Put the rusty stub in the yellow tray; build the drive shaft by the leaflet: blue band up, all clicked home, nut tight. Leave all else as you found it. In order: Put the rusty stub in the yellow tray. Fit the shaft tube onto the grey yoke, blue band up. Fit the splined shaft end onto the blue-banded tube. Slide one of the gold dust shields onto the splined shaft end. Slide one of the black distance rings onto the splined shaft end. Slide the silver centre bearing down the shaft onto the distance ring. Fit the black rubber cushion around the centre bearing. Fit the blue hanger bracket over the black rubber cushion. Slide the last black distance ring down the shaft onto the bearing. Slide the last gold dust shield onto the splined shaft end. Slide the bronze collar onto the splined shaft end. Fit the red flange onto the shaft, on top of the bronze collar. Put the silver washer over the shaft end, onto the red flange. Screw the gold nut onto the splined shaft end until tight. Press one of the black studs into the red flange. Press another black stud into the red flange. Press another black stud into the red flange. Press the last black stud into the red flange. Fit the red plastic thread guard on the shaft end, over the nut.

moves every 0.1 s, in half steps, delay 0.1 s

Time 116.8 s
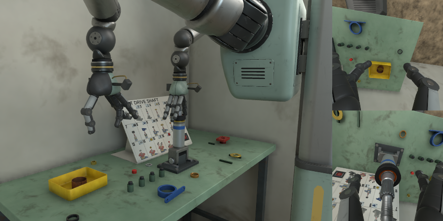C509 R518546523500600502458502409126t500426645i523602629m500573647r477596635e563437567 L458536430500600500442500419074t500547645i523397629m500455647r477400632e464443360

R502454500t500509500m500491500r500506495e515470491 L533530516
R502428500t500511500m500490500e527456490 L548546528
R504414498t500510500m500490500e533454488 L560558532
R504410498t500508499m500490499e533456488 L567564537
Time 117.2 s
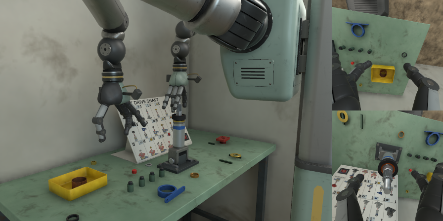C509 R518532523500600502458502409106t500437645i523602629m500561647r477602629e569429565 L468546436500600500441500419074t500547645i523397629m500455647r477400632e459445369

R501422508500498500500t500506499m500490499e533464490 L567566539
R500442522500496500500t500506500m500490500 L567566539
R499462546500496498500t500506500m500489500 L569568539
R495478572500494498500t500508500m500495500 L567568539
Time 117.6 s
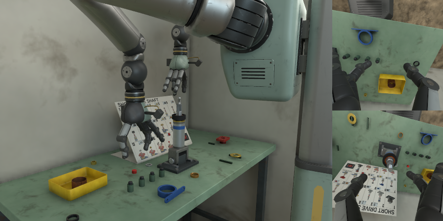C509 R518520526500600502460502408090t500443645i523602629m500550647r477603629e575424564 L480560443500600500441500419074t500547645i523397629m500455647r477400632e455450383

R493492592498492500500t500509500m500495500 L567568539e491546600
R493504598500492500500t500509500m500497499 L565566539e499552598
R493516598500492500500t500498500m500497500 L565564537e505562593
R493526594500490500500t500499500i500498502m500494499r500498502 L562560535e510562583
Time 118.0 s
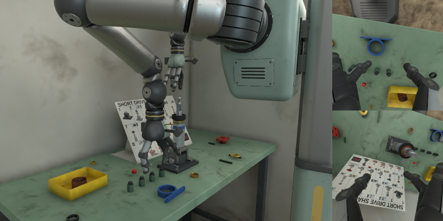C509 R516519546500600501465501406075t500451645i523602629m500544646r477603629e583426568 L495575452500600500441500419074t500547645i523397629m500455647r477400632e453461405

R493536590502490500500t500499500i500500499m500500499r500500499 L550550528e511550567
R492544588502492502500t500504500 L535536517
R492548580500492502500t500506499i500501499m500502500r500501499 L518518507
R495548572502492500500t500504500i500502498m500497500r500502498 L508504503
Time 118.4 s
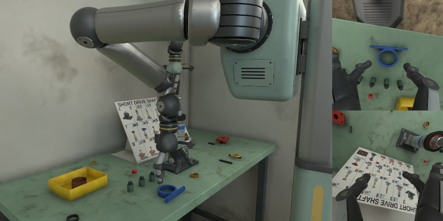C509 R514529568500600499472499404074t500451645i523599632m500543645r477599632e584433572 L505585458500600500441500419074t500547645i523397629m500455647r477400632e456472421

R496542556502494500500t500503500i500501500m500495500r500500499e487536513
R497526536i500503497m500501500r500503497e491530511
R499514520502498502500t500502500m500499500r500503497
R500502504502498502500t500501499m500503500r500507494
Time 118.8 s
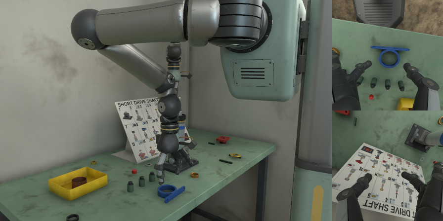C509 R513536578500600500475500403069t500454645i523600631m500541645r477598634e583439574 L505585459500600500441500419074t500547645i523397629m500455647r477400632e456473421

Rt500501499m500502500r500504496
Rr500504496
hold
R500498498 L500500498
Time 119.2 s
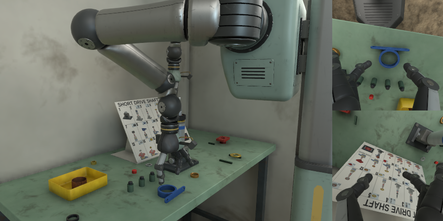C509 R513536578500600500476500403069t500455644i523602629m500543645r477602630e583439575 L505585458500600500441500419074t500547645i523397629m500455647r477400632e456473421

hold
L500500498
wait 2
L498514498
L494530498
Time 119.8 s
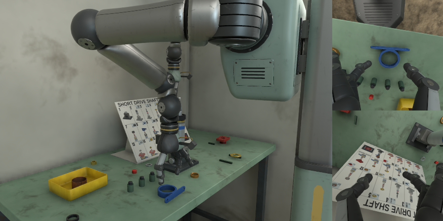C509 R513536578500600500476500403070t500455644i523602629m500543645r477603629e583439575 L505586459500600500441500419074t500547645i523397629m500455647r477400632e456474421

L492542497
L492550497
L494540498500502500500
L498526498e504528496
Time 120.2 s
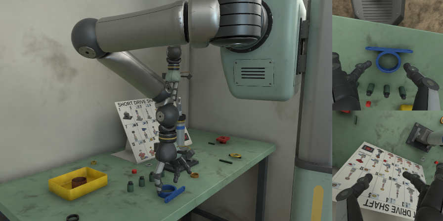C509 R513536578500600500476500403070t500455644i523602629m500543645r477603629e583439575 L503594458500600500441500419074t500547645i523397629m500455647r477400632e456479420

L500512498e500516494
L500504498e500508496
hold
Lt500498500m500501500r500497497
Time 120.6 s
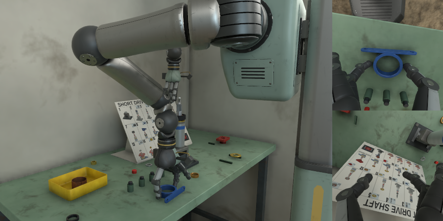C509 R513536578500600500476500403070t500455644i523602629m500543645r477603629e583439575 L503598459500600500441500420074t500547645i523397629m500455647r477400632e456483420

Lt500495500m500505500
hold
Lt500495500
Lt500495500m500505500
Lt500495500m500505500
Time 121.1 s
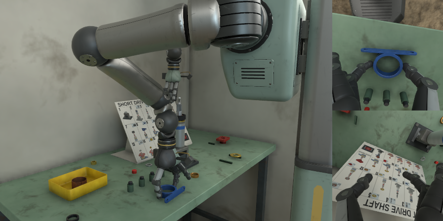C509 R513536578500600500476500403070t500455644i523602629m500543645r477603629e583439574 L503598458500600500441500420066t500543645i523397629m500459647r477401632e456483420

Lt500501500m500505500
Lt500495500i500501501m500508499r500497497
Lt500485498i500505504m500523495r500499499
Lt500474495i500506505m500536489r500502502
Lt500472493i500506505m500539487r500505504
Lt500471493i500506505m500540487r500506504
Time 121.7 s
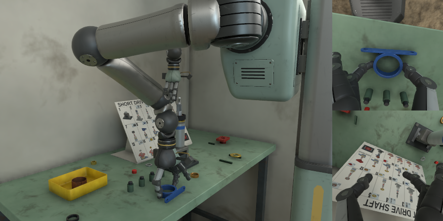C509 R513536578500600500476500403070t500455644i523602629m500543645r477603629e583439574 L503598459500600500441500420060t500540645i523401632m500463646r477403634e456483420

Li500506505r500506504
Li500507505m500540486r500505504
Li500507504r500507504
Li500507504r500507504
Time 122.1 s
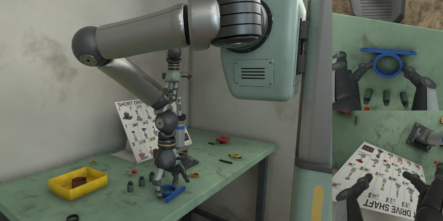C509 R513536578500600500476500403070t500455644i523602629m500543645r477603629e583439574 L503598459500600500441500420059t500539645i523409638m500463646r477410639e456483420

Li500507504r500504502
L502496498i500507504r500504502
Li500507504r500504502
hold
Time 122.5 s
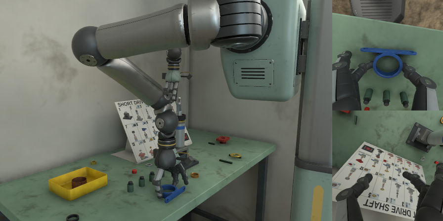C509 R513536578500600500476500403070t500455644i523602629m500543645r477603629e583439574 L503598458500600500441500420059t500539645i523416642m500463646r477416642e456483420

Lr500504502
hold
hold
L500486498500502500500
L500472500500506500500
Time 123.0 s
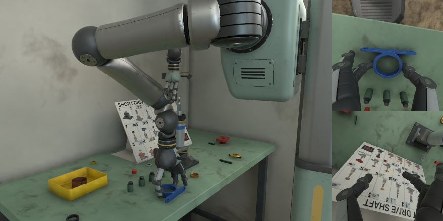C509 R513536578500600500476500403070t500455644i523602629m500543645r477603629e583439574 L503598459500600500441500420059t500539645i523421645m500463646r477420645e456483420

L500462504500518500500
L498458506500530500500
L495458510500536500500
L495458514500536500500
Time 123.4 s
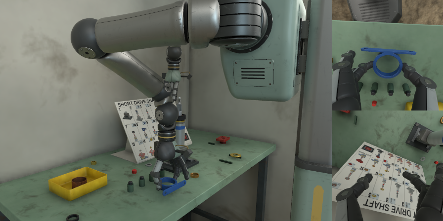C509 R513536578500600500476500403070t500455644i523602629m500543645r477603629e583439574 L502590460500600500428500430059t500539645i523421645m500463646r477421645e455475420

L495458516500536500500e501458512
L495460516500538500500e503460510
L493460516500538500500e502460504
L493462514500536500500e504464504
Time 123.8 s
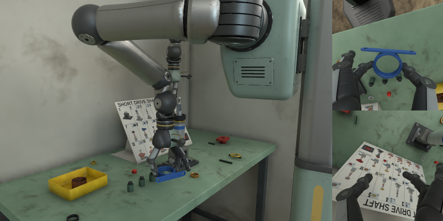C509 R513536578500600500476500403070t500455644i523602629m500543645r477603629e583439575 L501582463500600500413500450059t500539645i523421645m500463646r477421645e456469422

L493460518502536500500e504464502
L495460518500536500500e506462506
L493460518500536500500
L493462518500536500500
